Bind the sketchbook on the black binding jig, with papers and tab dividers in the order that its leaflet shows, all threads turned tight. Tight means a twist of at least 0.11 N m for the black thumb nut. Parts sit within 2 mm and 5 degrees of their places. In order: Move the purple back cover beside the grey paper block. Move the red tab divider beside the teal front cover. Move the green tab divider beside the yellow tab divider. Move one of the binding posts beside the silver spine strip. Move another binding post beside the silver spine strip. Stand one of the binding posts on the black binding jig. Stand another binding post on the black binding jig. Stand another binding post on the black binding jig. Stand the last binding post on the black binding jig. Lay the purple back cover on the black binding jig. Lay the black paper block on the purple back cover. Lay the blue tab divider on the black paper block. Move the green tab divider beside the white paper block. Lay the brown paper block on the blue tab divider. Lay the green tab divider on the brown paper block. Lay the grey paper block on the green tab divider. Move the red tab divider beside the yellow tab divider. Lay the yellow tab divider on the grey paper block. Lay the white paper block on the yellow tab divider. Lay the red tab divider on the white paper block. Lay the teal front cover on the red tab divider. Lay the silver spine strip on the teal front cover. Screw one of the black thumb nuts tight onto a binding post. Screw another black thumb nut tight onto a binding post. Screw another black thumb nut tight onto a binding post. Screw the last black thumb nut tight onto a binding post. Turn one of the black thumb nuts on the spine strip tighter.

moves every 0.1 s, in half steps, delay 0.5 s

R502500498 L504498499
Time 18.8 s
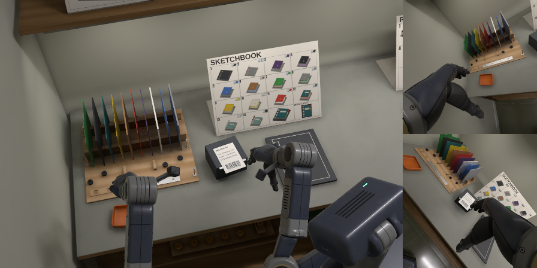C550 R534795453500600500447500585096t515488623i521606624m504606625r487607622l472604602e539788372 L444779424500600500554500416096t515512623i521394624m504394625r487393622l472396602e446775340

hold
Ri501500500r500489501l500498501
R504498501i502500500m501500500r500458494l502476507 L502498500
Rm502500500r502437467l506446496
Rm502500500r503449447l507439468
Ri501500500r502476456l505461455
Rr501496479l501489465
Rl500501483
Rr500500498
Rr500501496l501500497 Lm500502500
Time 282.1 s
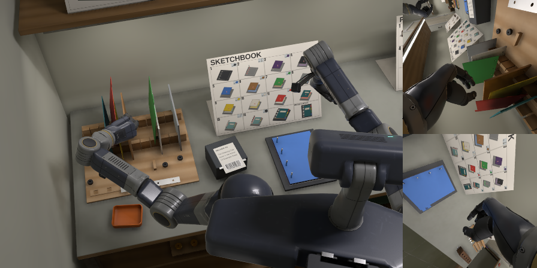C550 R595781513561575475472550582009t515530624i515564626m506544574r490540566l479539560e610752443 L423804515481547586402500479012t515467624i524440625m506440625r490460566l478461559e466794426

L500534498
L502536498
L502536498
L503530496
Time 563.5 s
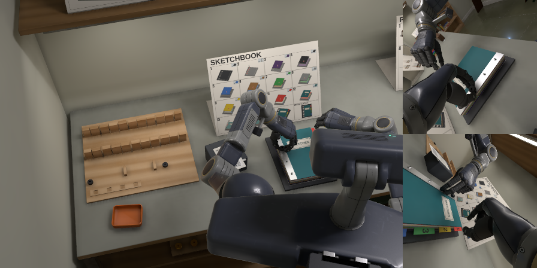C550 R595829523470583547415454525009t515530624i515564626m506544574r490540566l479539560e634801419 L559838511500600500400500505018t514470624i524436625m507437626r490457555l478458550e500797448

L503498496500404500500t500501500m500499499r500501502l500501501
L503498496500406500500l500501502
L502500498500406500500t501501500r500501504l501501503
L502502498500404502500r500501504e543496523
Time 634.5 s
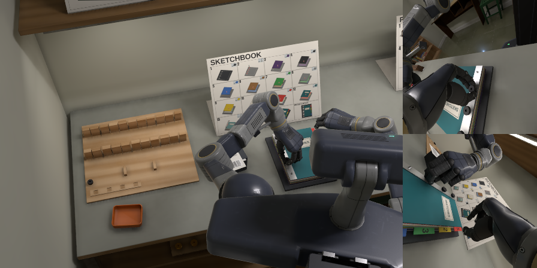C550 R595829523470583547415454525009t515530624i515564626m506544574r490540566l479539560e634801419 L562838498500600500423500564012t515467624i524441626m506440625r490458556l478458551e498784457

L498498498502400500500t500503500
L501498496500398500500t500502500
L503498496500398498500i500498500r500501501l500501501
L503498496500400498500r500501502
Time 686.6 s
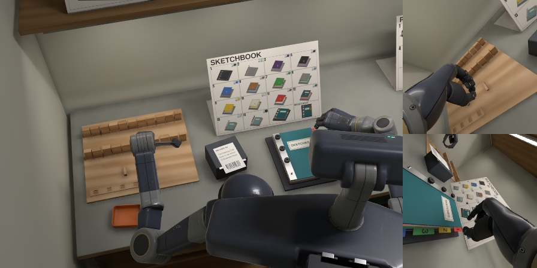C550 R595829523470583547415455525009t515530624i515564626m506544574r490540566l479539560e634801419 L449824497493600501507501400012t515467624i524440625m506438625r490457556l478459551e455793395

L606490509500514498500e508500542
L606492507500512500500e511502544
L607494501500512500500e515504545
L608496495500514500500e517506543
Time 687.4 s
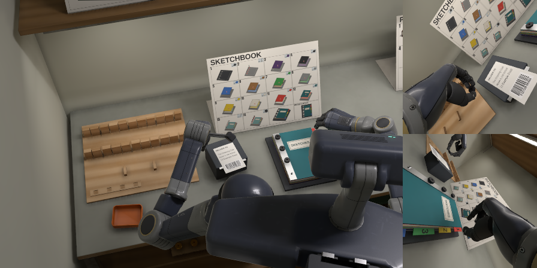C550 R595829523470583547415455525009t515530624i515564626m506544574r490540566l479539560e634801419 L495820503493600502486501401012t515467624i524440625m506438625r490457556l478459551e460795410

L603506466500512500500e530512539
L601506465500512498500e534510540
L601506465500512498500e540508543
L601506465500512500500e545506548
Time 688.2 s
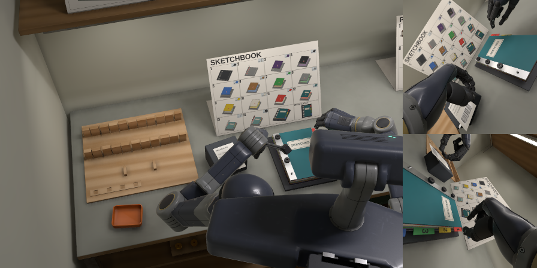C550 R595829523470583547415455525009t515530624i515564626m506544574r490540566l479539560e634801419 L541822492494600503468501405012t515467624i524440625m506438625r490457556l478459551e472799427

L530530489
L509528495
L498516498
Lt502491498
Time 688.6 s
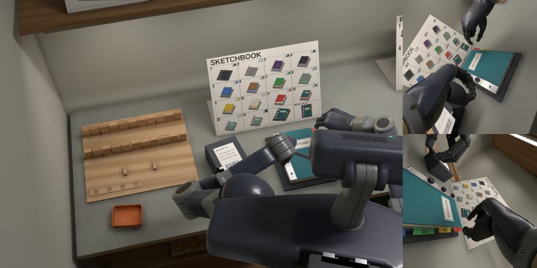C550 R595829523470583547415455525009t515530624i515564626m506544574r490540566l479539560e634801419 L561825485493600504461501408012t515467624i524440625m506438625r490457556l478459551e483800436

hold
hold
hold
hold
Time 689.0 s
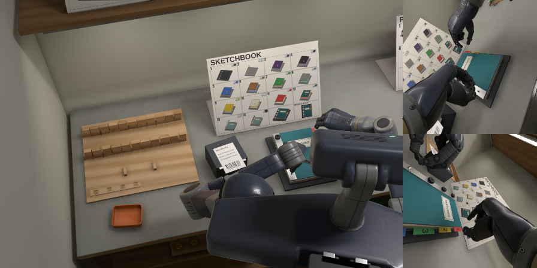C550 R595829523470583547415454525009t515530624i515564626m506544574r490540566l479539560e634801419 L565830484494600504459501409012t515467624i524440625m506438625r490457556l478459551e485802435

L500500498
hold
L498500498t500490497
hold
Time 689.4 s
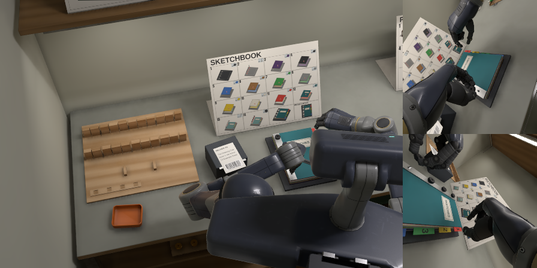C550 R595829523470583547415454525009t515530624i515564626m506544574r490540566l479539560e634801419 L565830484494600504459501409013t515467624i524440625m506439625r490457556l478459551e485802435

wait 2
L500508498
L500518498
L501524496
L500522498e497504493
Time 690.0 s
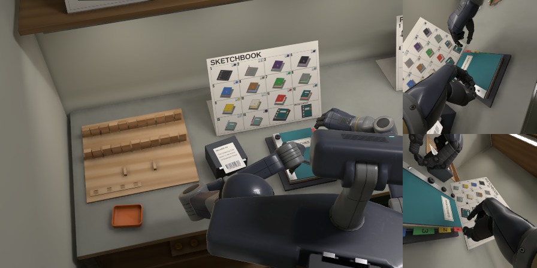C550 R595829523470583547415454525009t515530624i515564626m506544574r490540566l479539560e634801419 L565831484494600504459501409013t515467624i524440625m506439625r490457556l478459551e485803435

L500512498e498500500
Le500498500
hold
hold
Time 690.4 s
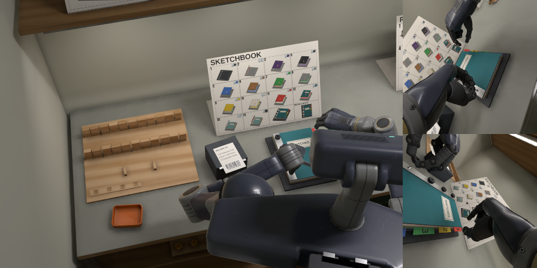C550 R595829523470583547415454525009t515530624i515564626m506544574r490540566l479539560e634801419 L565834484494600504459501409013t515467624i524440625m506439625r490457556l478459551e485804433

hold
hold
hold
L500500500
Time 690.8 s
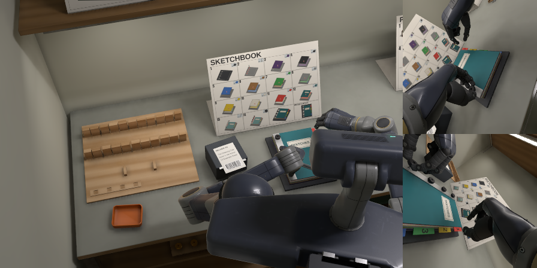C550 R595829523470583547415454525009t515530624i515564626m506544574r490540566l479539560e634801419 L565836484494600504459501409013t515467624i524440625m506439625r490457556l478459551e485804433

L498502500
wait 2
L500502498
L500504498
L500506498
L500506498
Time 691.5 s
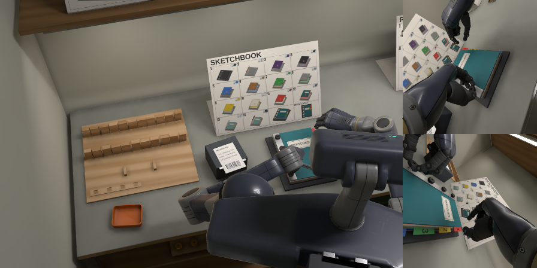C550 R595829523470583547415454525009t515530624i515564626m506544574r490540566l479539560e634801419 L565836484494600504459501409013t515467624i524440625m506439625r490457556l478459551e484804432

hold
L498502498
hold
hold
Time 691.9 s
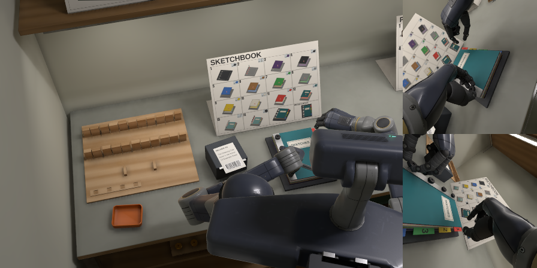C550 R595829523470583547415454525009t515530624i515564626m506544574r490540566l479539560e634801419 L565837484494600504459501409013t515467624i524440625m506439625r490457556l478459551e485804432

hold
L498502500497500493500
L496502499494500489500
L496502499493500491500
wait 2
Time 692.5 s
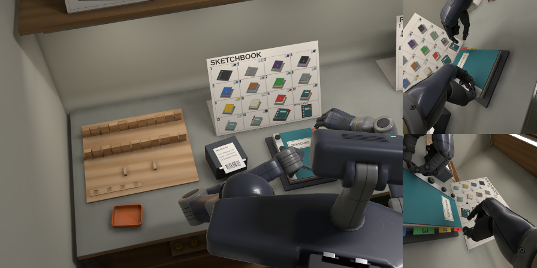C550 R595829523470583547415454525009t515530624i515564626m506544574r490540566l479539560e634801419 L565837484494600504459501409012t515467624i524440625m506439625r490457556l478459551e485804432

hold
L498502498500510500500
L498502498500526500500
L498502498500554502500e458462520
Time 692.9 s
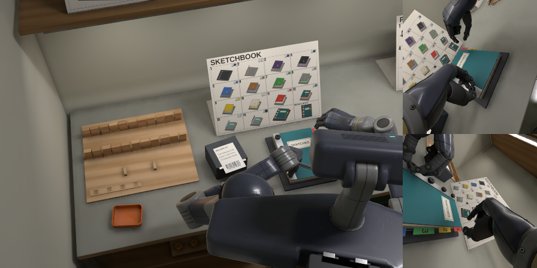C550 R595829523470583547415454525009t515530624i515564626m506544574r490540566l479539560e634801419 L565837484500600500459500409012t515467624i524440625m506439625r490457556l478459551e483805430

L498502498500580502500
L498502500500590500500
L496502499498590500500
L498502500498588500500
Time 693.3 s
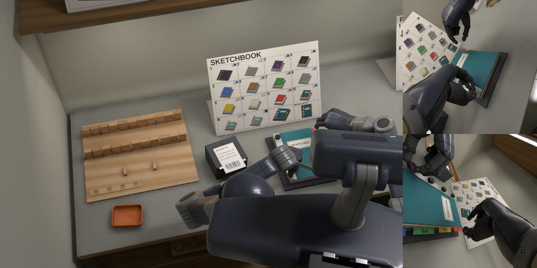C550 R595829523470583547415454525009t515530624i515564626m506544574r490540566l479539560e634801419 L565837484500600500451500413012t515467624i524440625m506439624r490457556l478459551e481804430

L498500500500588498500
L498500500500590498500t499491497m500504499
L500502500498594500500
L500502500498594500500
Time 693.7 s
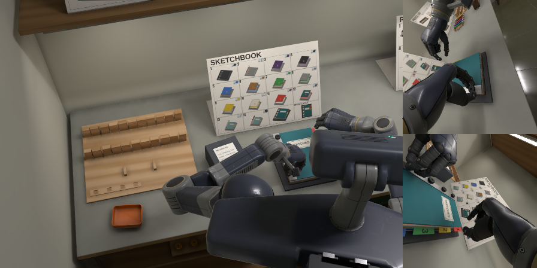C550 R595829523470583547415455525009t515530624i515564626m506544574r490540566l479539560e634801419 L564838484499600500409499459012t515467624i524440625m506439624r490457556l478459551e472790438

L500500500500594500500
L500500500500594500500e582464558
L502500498500592500500
L502500498500562500500
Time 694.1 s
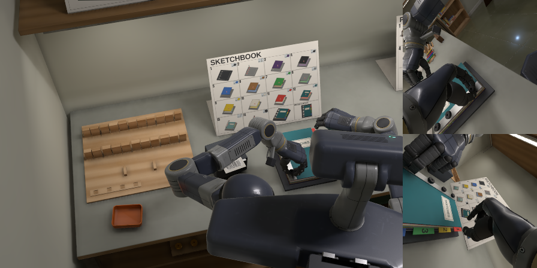C550 R595829523470583547415455525009t515530624i515564626m506544574r490540566l479539560e634801419 L564838484499600501403499525012t515467624i524440625m506439625r490457556l478459551e479784448

L500500498500524502500
hold
L498500498500502500500
hold
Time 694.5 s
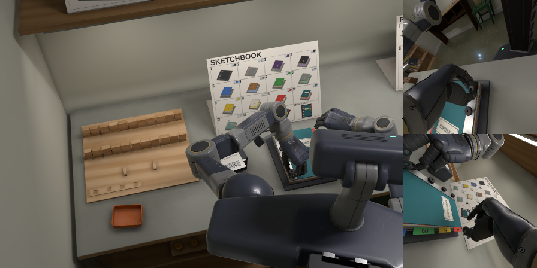C550 R595829523470583547415455525009t515530624i515564626m506544574r490540566l479539560e634801419 L564838485500600501442500582012t515467624i524440625m506439625r490457556l478459551e495778459

hold
L500500498500494500500t500492498i500504499
L500500498500482500500t500497499i500501499m500502499
L498500498502446500500t500501500i500499500m500499500e453516478
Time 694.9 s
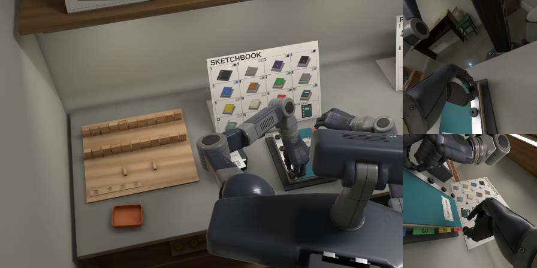C550 R595829523470583547415454525009t515530624i515564626m506544574r490540566l479539560e634801419 L564837485500600500452500588012t515467624i524440625m506439625r490457556l478459551e498777461

L499502496502410500500t500502500i500498500m500498500
L499500496500394500500t500503500i500497500m500497500e414534442
L498498498500394498500
L498498498500396498500e436522441
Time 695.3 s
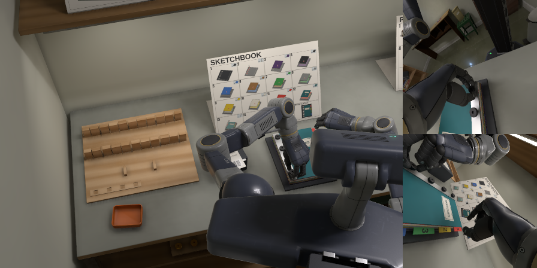C550 R595829523470583547415454525009t515530624i515564626m506544574r490540566l479539560e634801419 L564837485500600500446500584013t514467624i524440625m506439625r490457556l478459551e497778460

L501500494500400500500e457534440
L503500494500404500500i499500500e481548442
L503498496500408500500
L502498498502408500500
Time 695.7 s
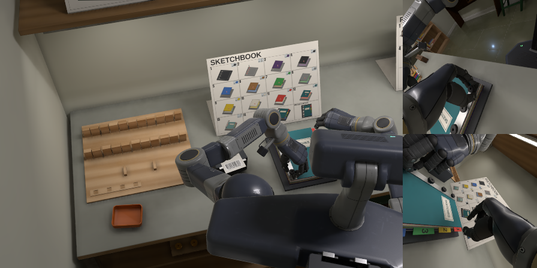C550 R595829523470583547415455525009t515530624i515564626m506544574r490540566l479539560e634801419 L564838485499600500404499526019t514470624i524437625m506435625r490457556l478459551e479784448

L500498498502404500500
L500498498502400500500
L502500498500396500500m500501500
L502500498500394502500
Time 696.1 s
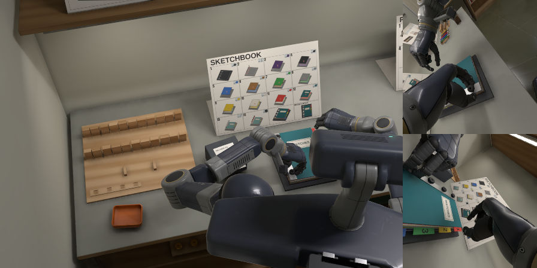C550 R595829523470583547415454525009t515530624i515564626m506544574r490540566l479539560e634801419 L564838484499600500411499455020t514471624i523436625m506435625r490457556l478459551e473793436

L500502498500392502500e597526526
L498502498502404502500t501501500i500499500r500500503l500500502
L498500498501444504500
Lm500499500r500501504l500501503
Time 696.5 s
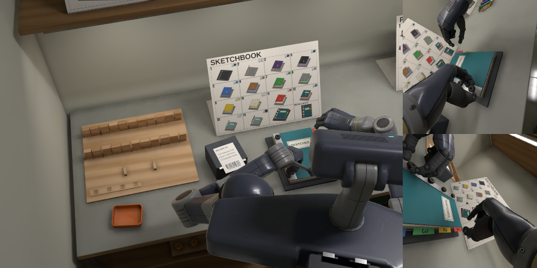C550 R595829523470583547415455525009t515530624i515564626m506544574r490540566l479539560e634801419 L565837484501600500465500406020t514471624i523436625m506435625r490457556l478459551e485806429

Lr500500504l501502505
Lr500502506l501502505
Li500499501l500500503
Lr500501503l500500502
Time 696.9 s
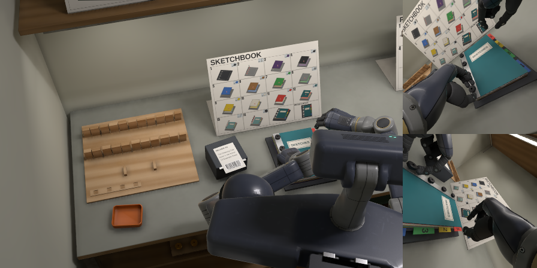C550 R595829523470583547415454525009t515530624i515564626m506544574r490540566l479539560e634801419 L565837484500600501528501404021t515471624i523436625m506436625r490458558l478459552e501810433

L500502498r500500502l500500502
L500502498l501500501
Ll501500501
hold
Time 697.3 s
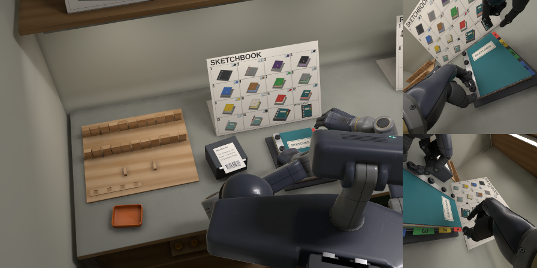C550 R595829523470583547415455525009t515530624i515564626m506544574r490540566l479539560e634801419 L565837484500600501529501404022t515472624i523435625m506435625r490460564l478461557e502810434

hold
L500498498500504500500t500496501i500506500m500504501
L500498498500508500500
L500500498500512500500t500496500m500505500
L499500496500518500500i500502499m500501499
L498498498500526500500t501494498i500504499m500502499r500500498l500500499
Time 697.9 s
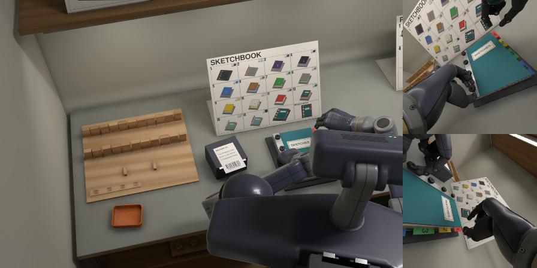C550 R595829523470583547415454525009t515530624i515564626m506544574r490540566l479539560e634801419 L565838484499600501529501404022t515472624i523434626m506435625r490459566l479461559e502810433

L498498498500538500500t501492497i499505498m500502498r500500497l500500497e465494490
L500500498498562500500l501500497
L498500498498588500500t500492498i499507498m500504499r500500497e423476486
L498498498500600498500r500500497l501499498
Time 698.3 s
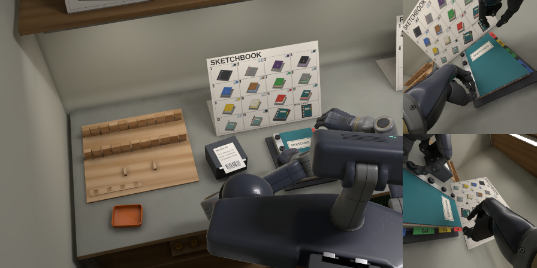C550 R595829523470583547415454525009t515530624i515564626m506544574r490540566l479539560e634801419 L565838484499600501522501402015t515469625i524439626m506439626r490459566l479461559e499810432

L498498498500600498500t500490498i499508498m500504499l500500498e421444514
L498498498500596500500t500489497r500500497l500500498
L498500498498594500500t500488496m500505498l500500498
L498500498498592500500i499508497r500499497l500499498
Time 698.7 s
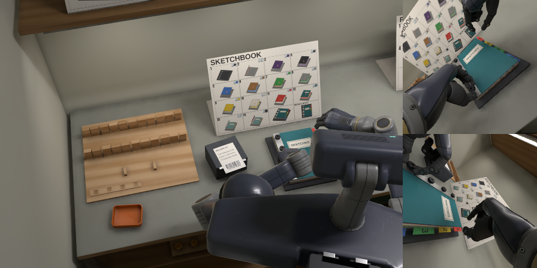C550 R595829523469583547415454525009t515530624i515564626m506544574r490540566l479539560e634801419 L565838484499600500483500401013t516467624i523439626m506439624r490460564l479461557e488808429

L500498500498590500500r500499497l500499498
L500498500498594500500
L500498498498600500500
L502498498498602498500r500499499l500499499
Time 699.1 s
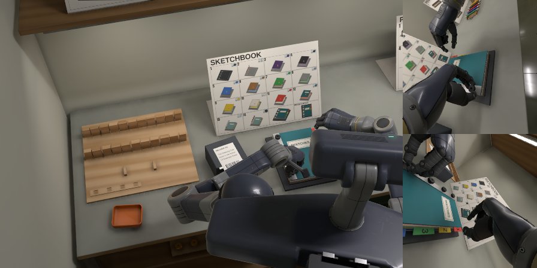C550 R595829523470583547415454525009t515530624i515564626m506544574r490540566l479539560e634801419 L564838484499600501421499439012t515467624i524439626m506439625r490460560l479460554e474794435

L502498498500602498500
L500498498500602500500e583464564
L500498498500600502500t501491497i498507498m500504498r500499499
L502496498500574500500t501493498i498506498m500503499
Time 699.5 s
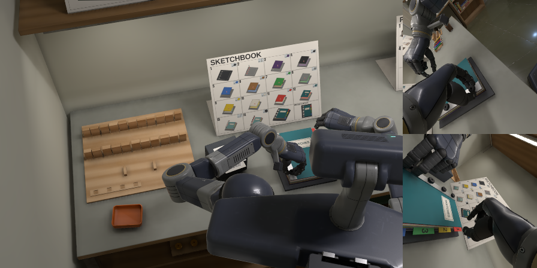C550 R595829523470583547415455525009t515530624i515564626m506544574r490540566l479539560e634801419 L564838485499600500400499505012t515466624i525439625m506439625r490459557l478459552e477785446

L503496496500534500500
Lt501492498
hold
hold
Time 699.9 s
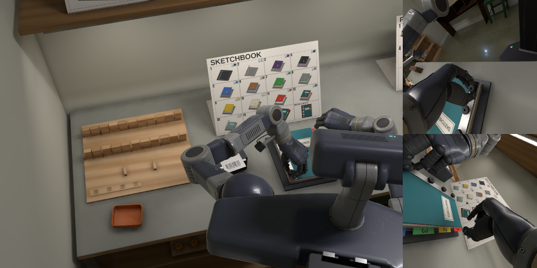C550 R595829523470583547415455525009t515530624i515564626m506544574r490540566l479539560e634801419 L564838485500600500432500573012t515467624i524440625m506440625r490458557l478458551e494779459

hold
hold
L498496498
hold
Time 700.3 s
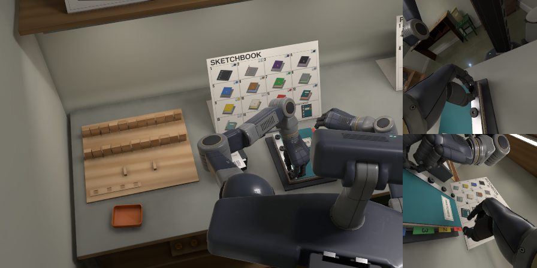C550 R595829523470583547415455525009t515530624i515564626m506544574r490540566l479539560e634801419 L565838485500600500452500588013t515468624i524440625m506440625r490457556l478458551e498778461

hold
Li499505499m500502499
L501496496500494500500t500496499i500502499m500501499
L501496496500482500500t500501500i500500499m500499500
